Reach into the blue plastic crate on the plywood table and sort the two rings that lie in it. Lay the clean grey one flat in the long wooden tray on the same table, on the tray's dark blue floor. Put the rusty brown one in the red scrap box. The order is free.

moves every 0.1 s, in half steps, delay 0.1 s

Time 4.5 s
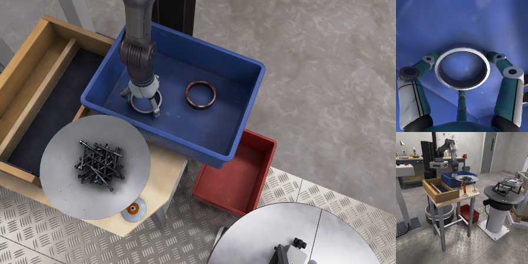C569 R477706351500600500600500506084t500451623i542525623m459524623e482598373

Rt500522498i466481492m533481491
Rm532482491
hold
Ri468482492
hold
R498500496
R498482496
R499458498
R499430498500502500500
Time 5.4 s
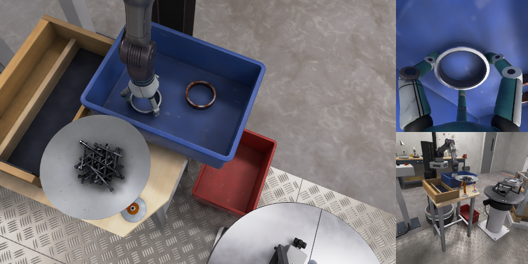C569 R477704351500600500600500506081t500452623i541524623m460523623e483596374

R498408496500504500500
R494394497500510500500
R484392500502516499500
R459404504502518499500
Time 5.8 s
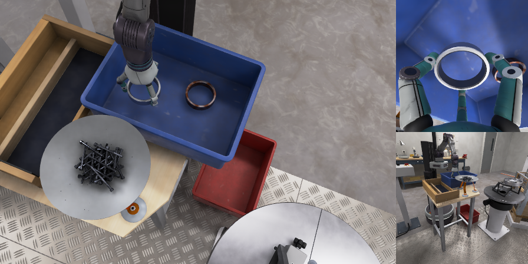C569 R476683352499600499600501501081t500452623i541524623m460523623e485579385

R431422508502518499500
R408448512502518499500
R397470516500520500500
R390490515500520500500
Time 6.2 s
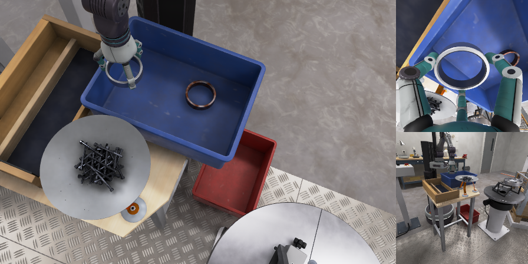C569 R461668354500600500599500488081t500452623i541524623m460523623e477574392

R388504516500520500500
R388522516500520500500
R394540515500520500500i468482492m532483492
R416566510500518500500i468482492m532483492
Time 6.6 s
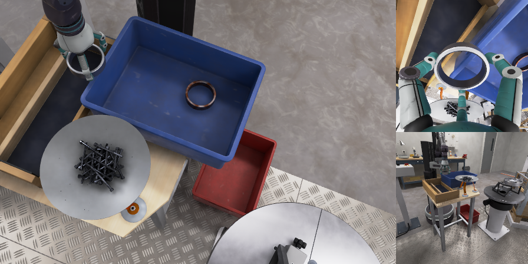C569 R441669358500600500597500475081t500452623i541524623m460523623e467579394

R439586506500516500500i468482492m532483492
R467590502498510501500i468482492m532483492
R486580496498506501500m532483492
R497562495m532483492
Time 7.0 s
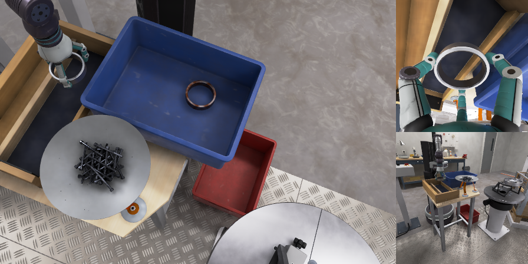C569 R428684361500600500594500465081t500452623i541524623m460523623e457591391

R498544496i467482492m532483492
R498524496i467482492m532483492
Ri467482492m532483492
R498502496500500500500i468482492m532483492
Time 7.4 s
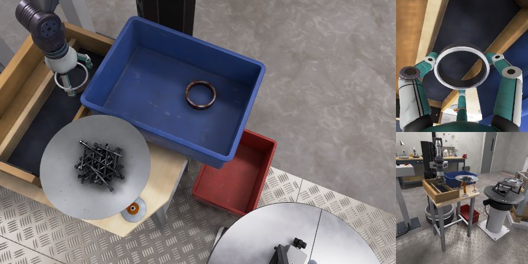C569 R428694361500600500593500464081t500452623i541524623m460523623e454598389

Ri468482492m532484492
R495504496i468482492m532484492
R495518496i468482492m532484492
R493532495i468482492m532484492
R493538495i467482492m532484492
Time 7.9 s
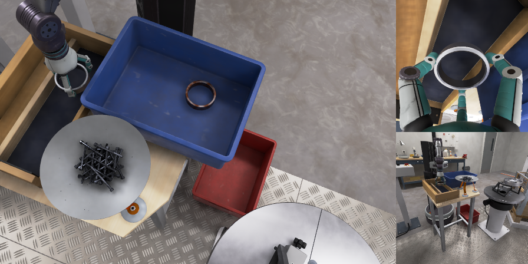C569 R428697361500600500593500464081t500452623i541524623m460523623e454600388

R495540496i467482492m532484492
R498538496i467483492m532484492
R498532496i468483492m532484492
R498524496i467483492m532484492
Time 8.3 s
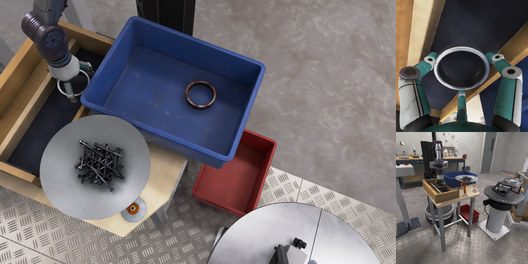C569 R427703361500600500593500464081t500452623i541524623m460523623e452605387

R498516496i467483492m532484492
R498510496i467483492m532484492
Ri467483492m532484492
Ri467483492m532484492
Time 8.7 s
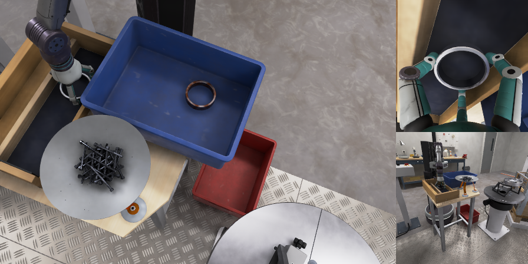C569 R427707361500600500593500464081t500452623i541524623m460523623e452608386

Ri467483492m532484492
Ri467483492m532484492
Ri467483492m532484492
Rt500511500i483491498m517492498
Rt500501500i500500501m500500501
R497500495t500498500i502501500m498501500
Rt500496500i503502500m497502500
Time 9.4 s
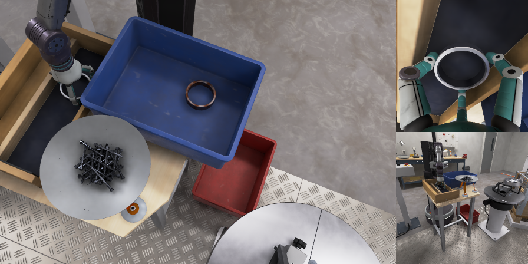C569 R427707361500600500593500464084t500451623i542524624m459524624e452608386

R498500496t500495500i504502500m495503500
Ri504502500
Rt500499500i502501500
hold
